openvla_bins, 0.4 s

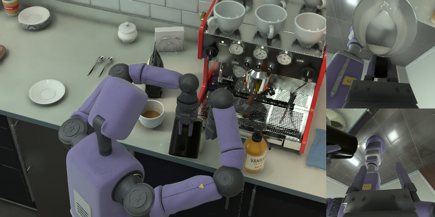R 161 102 1605, 1 71 71, 65 53 -54, 68. L 73 74 1775, -4 85 52, 98 13 -14, 20. Camera 1521, -1 -71 -71

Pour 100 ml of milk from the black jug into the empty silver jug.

128 128 128 128 128 128 255 128 128 128 128 128 128 0
